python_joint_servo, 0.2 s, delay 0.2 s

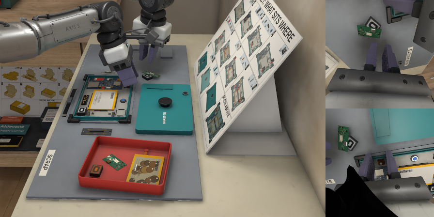R joints 85 -18 -91 44 69 -76 56, 620 195 40, 34 4 -94, 15 -99 1, 27. L joints 90 33 -94 60 94 -94 -75, 648 295 60, -15 3 -99, -97 21 15, 16. Torso joints 279. Base. Camera 850 -690 518, -13 84 -53, 99 16 1
right.servo_j([1.475, -0.320, -1.590, 0.769, 1.208, -1.320, 0.983])
right.gripper.move(0.027)
left.servo_j([1.565, 0.574, -1.646, 1.053, 1.647, -1.649, -1.303])
left.gripper.move(0.016)
torso.move(0.279)
base.move(0.000, 0.000, 0.000)

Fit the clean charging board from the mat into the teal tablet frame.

right.servo_j([1.464, -0.321, -1.594, 0.765, 1.200, -1.312, 0.983])
right.gripper.move(0.020)
